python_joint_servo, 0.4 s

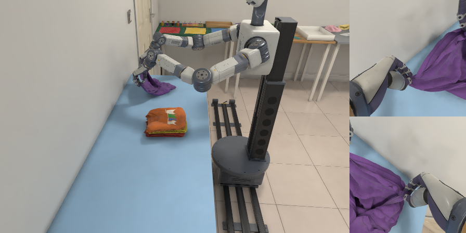R joints 67 16 -53 64 44 -72 30, 732 -88 133, -5 8 -100, 99 15 -4, 0, tips 16 42 122, 21 57 125, 4 57 125, -12 53 122, -27 55 109. L joints 68 27 -58 71 49 -69 31, 726 148 135, -2 -7 -100, -99 14 1, 0, tips 16 -42 122, 22 -56 125, 4 -55 124, -12 -51 122, -28 -53 110. Torso joints 653. Base. Camera 428 1546 816, 5 -83 -55, -100 -7 1
right.servo_j([1.173, 0.284, -0.922, 1.122, 0.766, -1.262, 0.520])
right.gripper.move(0.000)
right.move_thumb(0.016, 0.042, 0.122)
right.move_index(0.021, 0.057, 0.125)
right.move_middle(0.004, 0.057, 0.125)
right.move_ring(-0.012, 0.053, 0.122)
right.move_little(-0.027, 0.055, 0.109)
left.servo_j([1.186, 0.463, -1.012, 1.242, 0.863, -1.201, 0.536])
left.gripper.move(0.000)
left.move_thumb(0.016, -0.042, 0.122)
left.move_index(0.022, -0.056, 0.125)
left.move_middle(0.004, -0.055, 0.124)
left.move_ring(-0.012, -0.051, 0.122)
left.move_little(-0.028, -0.053, 0.110)
torso.move(0.653)
base.move(0.000, 0.000, 0.000)

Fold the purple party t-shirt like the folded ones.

right.servo_j([1.189, 0.368, -0.910, 1.326, 0.757, -1.360, 0.609])
right.move_thumb(0.017, 0.052, 0.118)
right.move_index(0.021, 0.050, 0.123)
right.move_middle(0.004, 0.053, 0.123)
left.servo_j([1.227, 0.520, -1.009, 1.405, 0.855, -1.282, 0.640])
left.move_thumb(0.017, -0.051, 0.119)
left.move_index(0.021, -0.048, 0.122)
left.move_middle(0.004, -0.053, 0.123)
